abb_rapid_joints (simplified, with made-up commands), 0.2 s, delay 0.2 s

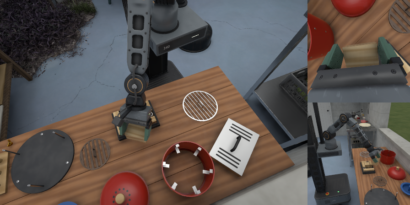R joints 38 43 98 -97 0 -79, 531 -369 874, 50 -38 -78, -65 -76 -5, 82. Torso joints 491. Base. Camera 742 -362 1434, -46 17 -87, 44 90 -6
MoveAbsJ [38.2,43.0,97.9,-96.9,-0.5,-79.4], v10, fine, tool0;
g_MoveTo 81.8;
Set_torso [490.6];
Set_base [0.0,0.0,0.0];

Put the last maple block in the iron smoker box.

MoveAbsJ [35.8,41.4,99.9,-71.6,19.5,-79.7], v600, fine, tool0;
g_MoveTo 73.6;
